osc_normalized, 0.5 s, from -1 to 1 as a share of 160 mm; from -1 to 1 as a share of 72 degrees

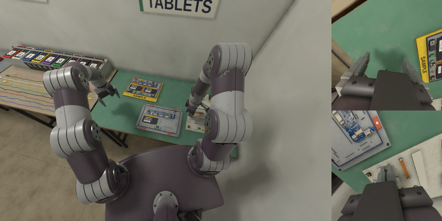R 353 -254 51, 0 0 -100, 75 -66 0, 7. L 546 242 87, 1 0 -100, 50 -87 1, 94. Base. Camera 10 -15 721, 51 -11 -85, -21 -98 0

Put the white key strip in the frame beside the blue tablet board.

[0.039, 0.364, 0.013, 0.000, 0.001, -0.711, 0.91, 0.000, 0.000, 0.000, 0.000, 0.000, 0.000, -1.00, 0.000, 0.000, 0.000]
